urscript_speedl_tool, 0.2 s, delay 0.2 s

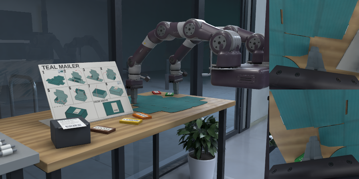R 279 288 1798, 5 100 4, -69 6 -72, 0. L -8 287 1506, -3 100 -4, -70 -5 -71, 0. Base. Camera 1102, 0 14 99, 100 1 0

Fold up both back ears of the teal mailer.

speedl(in_tool([-0.001, 0.004, 0.057, 0.00, 0.00, 0.00]), a=5) # right
rq_move(254) # right
speedl(in_tool([0.009, -0.006, 0.057, 0.00, 0.00, 0.00]), a=5) # left
rq_move(255) # left
set_base([0.000, 0.000, 0.00])
